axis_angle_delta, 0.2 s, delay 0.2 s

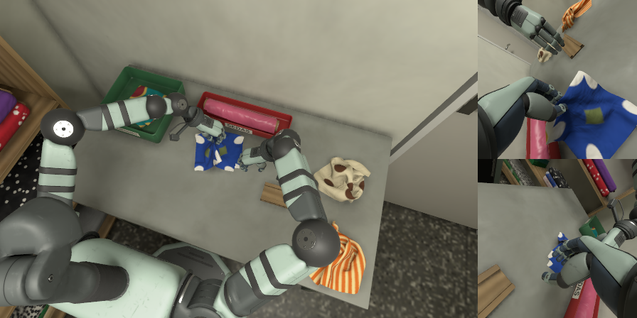R 479 -182 114, 1 -8 -100, -17 98 -8, 33, tips 12 16 104, 18 62 105, 3 63 105, -11 63 102. L 543 -22 96, 1 -2 -100, -17 98 -3, 0, tips 14 -35 103, 18 -47 105, 4 -48 105, -11 -44 102. Base. Camera 141 -262 957, 39 15 -91, 34 -94 -1

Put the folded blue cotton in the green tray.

right position: 0.0 0.0 0.0; gripper: 3.3; thumb: 0.0 0.0 0.0; index: 0.0 -0.1 0.0; middle: 0.0 0.0 0.0; ring: 0.0 0.0 0.0
left position: -0.3 0.1 3.4; rotation: 0.58 0.80 -0.15 0.1; gripper: 0.0; thumb: 0.0 -1.2 -0.5; index: -0.1 0.8 -0.3; middle: -0.1 0.3 -0.1; ring: 0.0 0.0 0.0
base: 0.0 0.0 0.0
